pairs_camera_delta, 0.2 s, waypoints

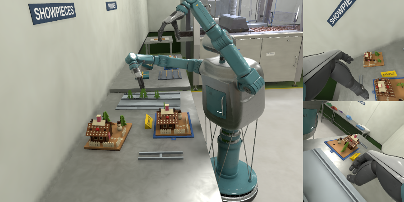R -66 -103 1682, 27 89 37, 16 33 -93, 13, tips 15 33 124, 21 62 125, 4 61 125. L 96 -335 1255, 1 93 37, 90 -17 41, 96, tips 15 12 123, 21 -106 124, 4 -106 125. Base. Camera 711, -6 -92 -39

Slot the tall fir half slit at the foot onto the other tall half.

R: position x=-18 y=-2 z=+52 rotation rx=+1.9 ry=+8.0 rz=-1.2 grip=-5 thumb thumb_x=+0 thumb_y=-1 thumb_z=+0 index index_x=+0 index_y=+1 index_z=+0 middle middle_x=+0 middle_y=-1 middle_z=+0 | L: position x=+0 y=+0 z=+0 rotation rx=-0.1 ry=+0.0 rz=+0.0 | base forward=+0 left=+0 turn_left=+0.0
